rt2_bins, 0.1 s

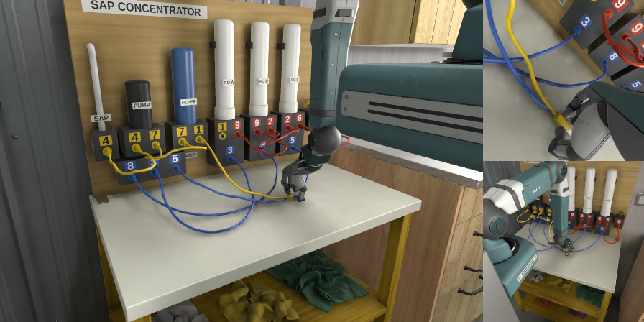R 518 -84 4, -1 -7 -100, 99 -11 0, 8, tips 17 31 106, 18 63 107, 6 43 74. Camera -136 478 404, 82 -48 -32, -51 -86 1

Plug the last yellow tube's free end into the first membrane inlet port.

0 124 128 127 128 128 126 236 128 128 128 128 128 128 128 128 128
